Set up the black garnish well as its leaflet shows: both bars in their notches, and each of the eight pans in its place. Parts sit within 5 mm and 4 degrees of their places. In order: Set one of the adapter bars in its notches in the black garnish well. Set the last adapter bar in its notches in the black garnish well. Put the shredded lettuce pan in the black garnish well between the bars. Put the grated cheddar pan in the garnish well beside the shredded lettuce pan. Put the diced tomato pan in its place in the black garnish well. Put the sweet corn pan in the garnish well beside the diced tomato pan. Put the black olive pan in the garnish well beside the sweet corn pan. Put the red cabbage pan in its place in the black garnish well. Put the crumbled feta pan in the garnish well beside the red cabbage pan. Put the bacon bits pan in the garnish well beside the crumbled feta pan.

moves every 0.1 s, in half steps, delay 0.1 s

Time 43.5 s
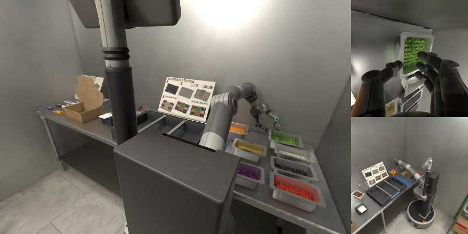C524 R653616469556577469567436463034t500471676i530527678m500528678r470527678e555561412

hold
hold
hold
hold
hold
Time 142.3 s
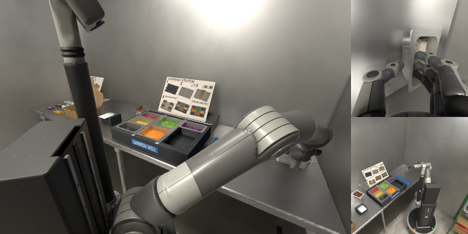C524 R653628410532580550543440567026t500475675i530524678m500524678r470523678e551544324

R500500500t500515495i500491498m500492498r500491498
Rt500501500i500499500m500499500r500499500
Rt500506498i500496499m500495499r500496499
Rt500497503i500498501m500498501r500498501
Ri500498501m500498501
Rt500499503i500498501m500498501r500498501
Rt500502502i500497501m500497501r500496501
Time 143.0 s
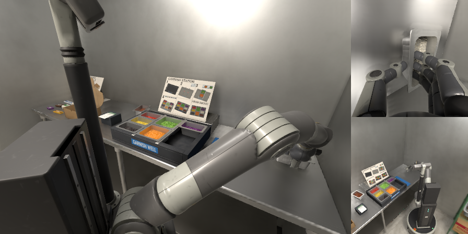C524 R653628410533580550543440567014t500481675i530517678m500518678r470516678e551544324

Rt500503500i500496500m500496500r500496500
Rt500505500i500495500m500495500r500495500
Rt500505500i500495500m500495500r500494500
Rt500505500i500495500m500495500r500499500
Rt500502500i500501500m500495500r500501499
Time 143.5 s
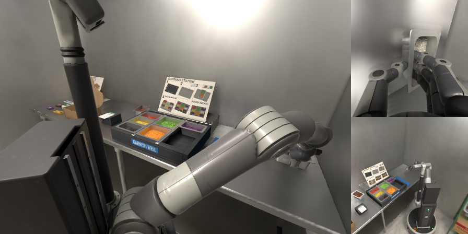C524 R653628410533580550543440567004t500485676i530512678m500512678r470512679e551544324

Rt500509496i500495498m500495498r500493497
Rt500519490i500489495m500490495r500486495
Rt500527485i500484493m500485493r500482493
Rm500486493r500484493
Ri500485493
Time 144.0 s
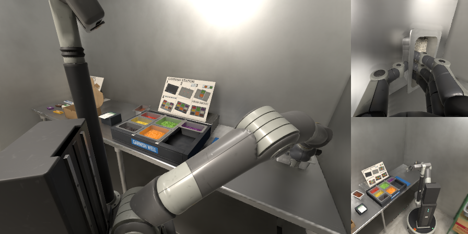C524 R653628410532580550543440567000t500488675i530510678m500510678r470510678e551544325

hold
hold
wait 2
R500496500
hold
hold
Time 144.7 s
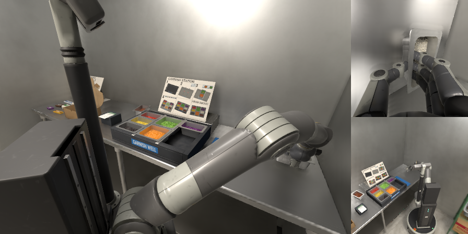C524 R653628410532580550544441568000t500488675i530510678m500510678r470510678e551544325

R501492502500500500500
R501484502498500501500
R501474504498500501500
R502464506498500501500
R502450503498500501500
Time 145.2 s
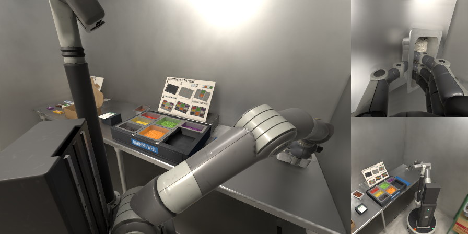C524 R654624411531582549544442569000t500488675i530510677m500510678r470509678e550544327

R500440500
R499426498500500500500
R491416501
R456418511
R419430520500498500500
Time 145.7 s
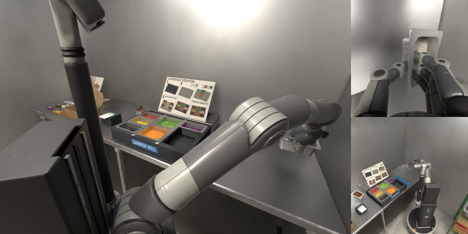C524 R650604412531582548545443569000t500488675i530510677m500510677r470509678e544537328

R392454526
R383480528
R380494530
R378494531500498500500
R380496530
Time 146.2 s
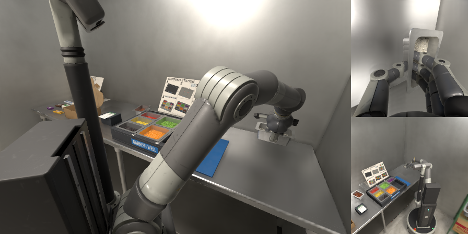C524 R618598420531582548544443570000t500488675i530510677m500510677r470509678e521520327

R380498530498498501500
R378498531
R377498529499498503500
R378498528
R381498529500498500500
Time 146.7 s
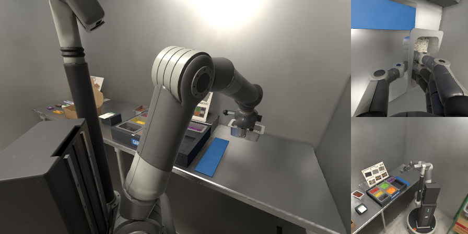C524 R584598429530583548543444570000t500488675i530510677m500510677r470509678e499512327

R378498531
R378496531498498501500
R380496530
R381498529
R380498530501498502500
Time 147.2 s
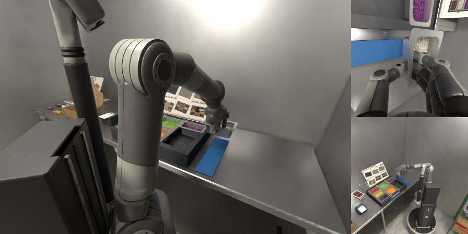C524 R551598438529583547543445572000t500488675i530510677m500510677r470509678e481509326

R380498530
R380498530500498500500
R382498530
R399500526
R419502520501498502500
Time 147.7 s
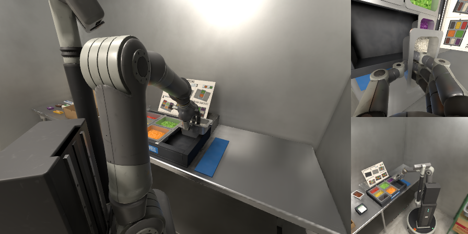C524 R519598446529583547542445572000t500488675i530510677m500510677r470509678e472508324

R444508514
R467512508
R483508504
hold
hold
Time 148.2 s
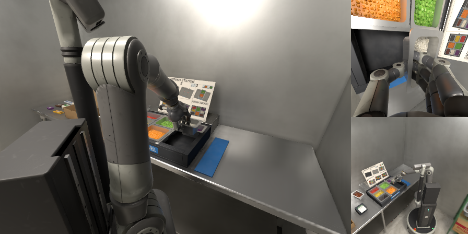C524 R510601448527584548542445572000t500488675i530510677m500510677r470509678e473508324

R502498499
hold
hold
hold
R500522500497498499500
R499548498496498501500
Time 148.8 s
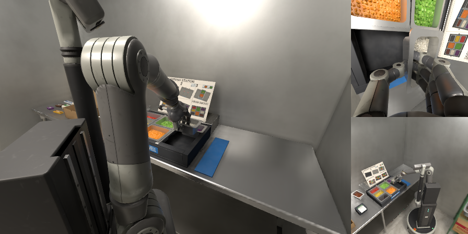C524 R510601448527584547542445572000t500488675i530510677m500510677r470509678e474508325

R500562500
R497562499
R497554499e548506523
R501544502500500500500e544506521
R504530502e527506518
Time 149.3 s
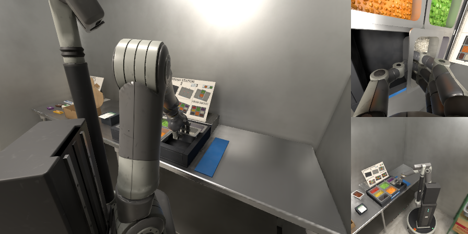C524 R510617448526585546542447574000t500488675i530510677m500509677r470509678e487510332

R498522501e515506514
R501512502e508504509
R504508502t500519490i500489495m500489495r500489495e505502507
Rt500507498i500496499m500496499r500496499
Rt500499500i500501500m500501500r500501500
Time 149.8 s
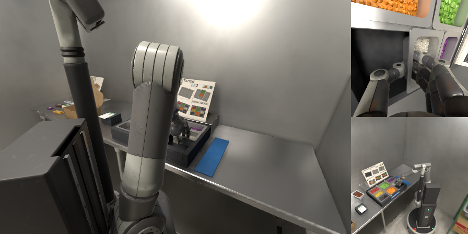C524 R511623449526585545542448574000t500488675i530510677m500510677r470509678e491511334

Rt500498500i500502500m500502500r500502500
R500500500t500497499i500503499m500503499r500503499
Rt500496499i500504499m500504499r500504499
Rt500489500i500509500m500509500r500510500
Rt500491501
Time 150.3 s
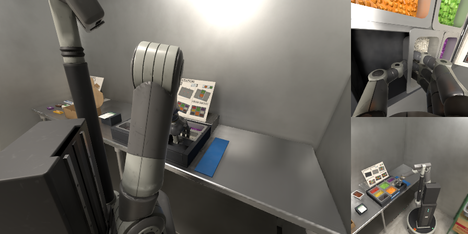C524 R511622449526585546542447574011t500482675i530516677m500516677r470515677e490511334

Rt500494501i500506501m500506501
hold
hold
Rm500501500
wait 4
R502502499
hold
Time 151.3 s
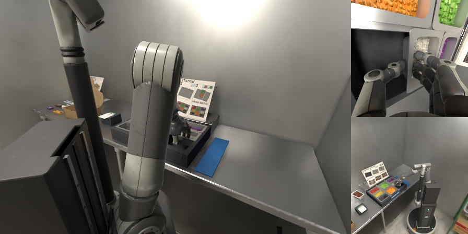C524 R511623449526585546542447574022t500476675i530521678m500522678r470522678e490511334

hold
hold
R497498495t500496500i500504500m500504500r500504500
R494494492
R494482492
R497470495
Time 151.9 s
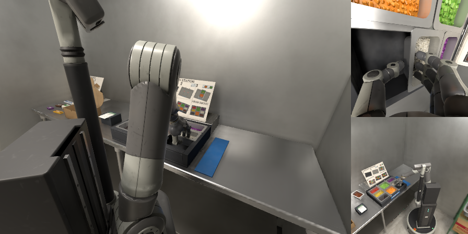C524 R510621448526585546542447574029t500473676i530525678m500525678r470525678e488510332

R498456497
R499446498t500503500i500497500m500497500r500497500
R500440500t500506498i500497499m500497499r500496499
R500440500t500502500i500498500m500497500r500498500
R500452500t500508498i500496499m500496499r500496499
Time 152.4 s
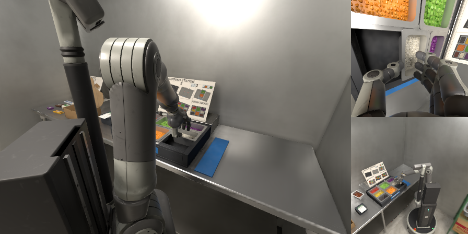C524 R510606448526585546542447574024t500476675i530523678m500523678r470523678e476508326

R500466500t500499501i500500501m500499500r500500501
R502484499t500505498i500497499m500497499r500497499
Rt500497502i500501501m500501501r500501501
Rt500497501i500501500r500501500
hold
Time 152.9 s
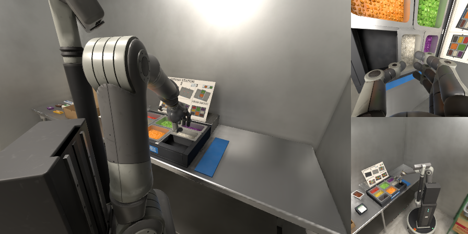C524 R510602447526585546542447574021t500477675i530522678m500522678r470522678e473508325

R500500500
B500500495
B499500485
B498500474
B497500464
R502500499 B496500454
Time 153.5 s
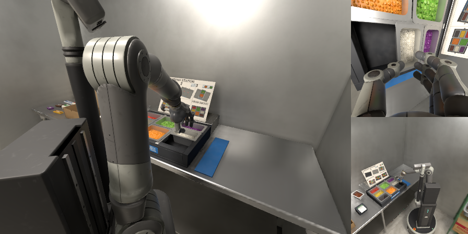C524 R519602444530585544547447571024t500476676i530522678m500522678r470522678e473508324

B495500446
R502500499 B495500439
B494500433
R502500499 B494500428
B494500425
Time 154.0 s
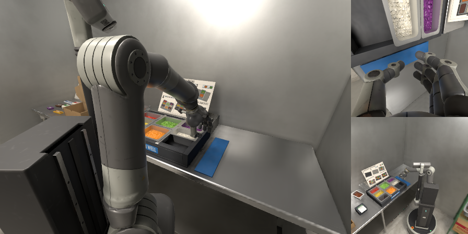C524 R542602428538585536561447559024t500476676i530522678m500522678r470522678e472508321

B493500422
B493500422
R500498500 B494500422
B494500425
B494500430
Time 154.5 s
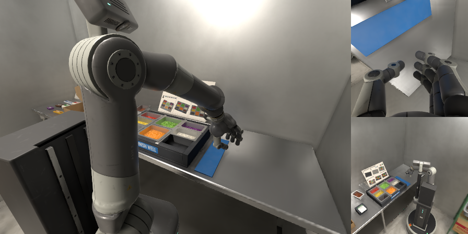C524 R569602399547585524576447539024t500476676i530522678m500522678r470522678e470508317

B494500435
B495500442
R498500501 B496500450
B496500459
B497500468
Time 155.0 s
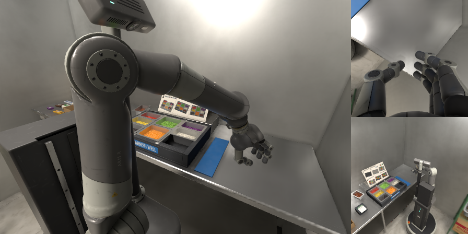C524 R582602372551585513582447521024t500476676i530522678m500522678r470522678e468508315

R498500501 B498500478
B499500490
R499500503 B497500498
B492500501
B483500501
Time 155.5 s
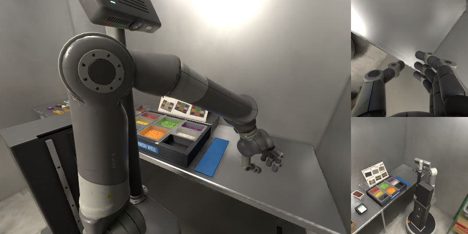C524 R584602367552585510583447516024t500476676i530522678m500522678r470522678e467508315

B474500500
B466500499
B459500499
B453500499
B446500499
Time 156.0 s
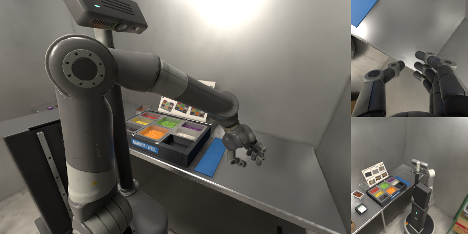C524 R570602377552585510583447516024t500476676i530522678m500522678r470522678e451508327

B441500499
B437500500
B435500500
B433500500
B431500500
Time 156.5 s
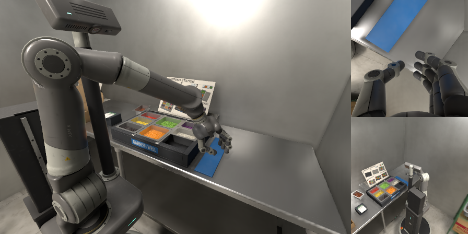C524 R542602397552585510583447516024t500476676i530522678m500522678r470522678e422508347

B430500500
B432500500
B435500500
B438500500
B442500500
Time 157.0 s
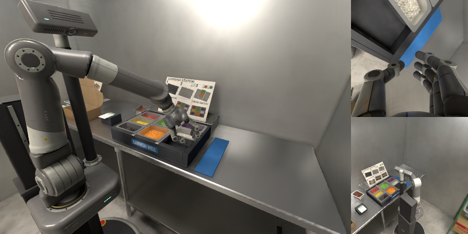C524 R512602419552585510583447516024t500476676i530522678m500522678r470522678e393508369

B448500501
B454500501
B461500500
B468500500
B476500500
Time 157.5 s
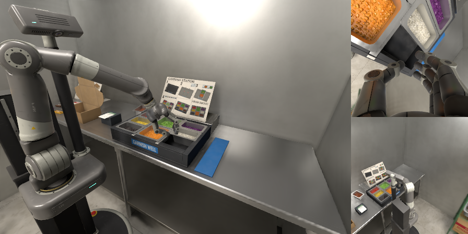C524 R491602435552585510583447516024t500476676i530522678m500522678r470522678e373508384

B485500500
B493500501
B498500508
B499500519
B498500527
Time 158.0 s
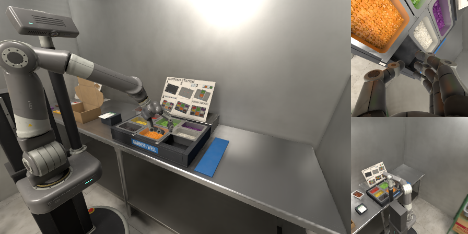C524 R486602440552585510583447518024t500476676i530522678m500522678r470522678e370508387

B498500522
hold
R501500497
hold
hold
